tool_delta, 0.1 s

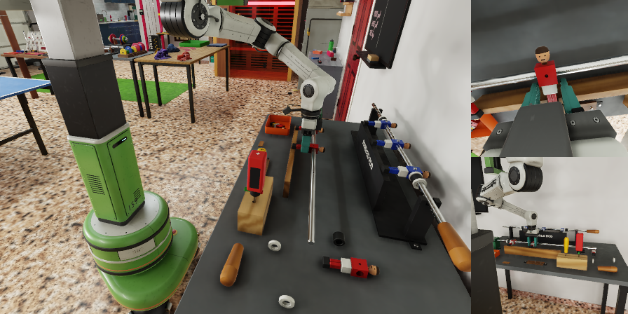R 272 466 887, 0 100 0, -26 0 -96, 43. Base. Camera 1366, 0 50 86, 100 0 0

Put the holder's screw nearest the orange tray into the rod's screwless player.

R498502486 B500500500
